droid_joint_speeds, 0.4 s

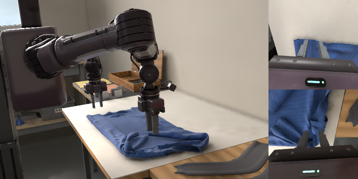R joints 110 48 -117 120 -73 6 -27, 409 -188 912, 0 1 -100, 11 -99 -1, 30. L joints 116 89 -126 123 -81 -6 35, 337 378 877, 0 0 -100, 100 4 0, 30. Torso joints 711. Base. Camera 11 -1168 1307, 32 92 -22, 94 -34 -8

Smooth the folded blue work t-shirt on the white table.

[-0.03, 0.00, 0.00, 0.05, -0.01, -0.06, 0.21, 0.72, -0.01, 0.06, 0.01, 0.05, -0.03, -0.03, 0.00, 0.73, 0.000, 0.000, 0.000, 0.000]
